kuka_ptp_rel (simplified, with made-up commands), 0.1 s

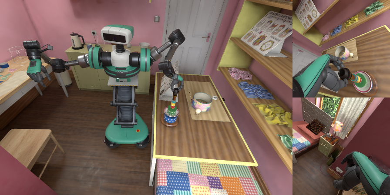R joints 39 76 13 105 89 -100 15, 418 -411 1207, 0 17 -99, 100 10 1, 39, tips 15 10 125, 15 83 126, 6 44 74, -10 40 66, -21 39 59. L joints 1 133 8 117 105 -102 138, 356 420 1123, -1 2 -100, 36 -93 -2, 35, tips 15 -22 124, 24 -72 125, 7 -72 125, -10 -40 66, -21 -39 59. Torso joints 271. Base. Camera 1147 172 1705, -77 4 -64, 2 100 3

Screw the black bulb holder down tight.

R: PTP_REL {A1 0.12, A2 0.05, A3 -0.29, A4 -0.21, A5 0.00, A6 0.15, A7 -0.13}
R: GRIP(38.8)
L: PTP_REL {A1 -0.31, A2 0.15, A3 0.20, A4 -0.16, A5 0.10, A6 0.04, A7 0.03}
L: GRIP(35.0)
